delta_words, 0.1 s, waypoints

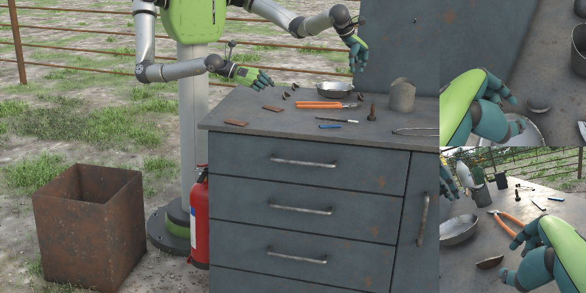R 184 467 1825, 73 59 35, 55 -22 -80, 18, tips 15 23 124, 15 70 125, 6 43 74, -10 40 66, -21 39 60. L 526 411 1840, -6 98 -20, -87 -15 -47, 14, tips 14 -27 125, 15 -67 125, 6 -43 74, -10 -40 66, -22 -39 60. Camera 1409, 0 37 93, 100 0 0

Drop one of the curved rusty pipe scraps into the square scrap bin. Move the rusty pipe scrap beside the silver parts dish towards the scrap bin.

R right 0 tipaway 0 open 1t500500500i500500500m500500499r500500500l499500499 L right 11 down 9 away 1 tipaway 2 ccw 1 tipleft 1 open 1t500500500i499500500m500500500r500500501l500500500
